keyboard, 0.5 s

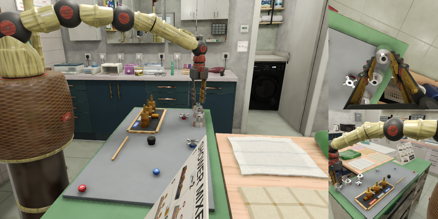R 186 348 1160, 0 100 0, 96 0 30, 38. Base. Camera 1307, -1 33 94, 100 2 0

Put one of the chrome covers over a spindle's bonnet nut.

> d2 f17 x21
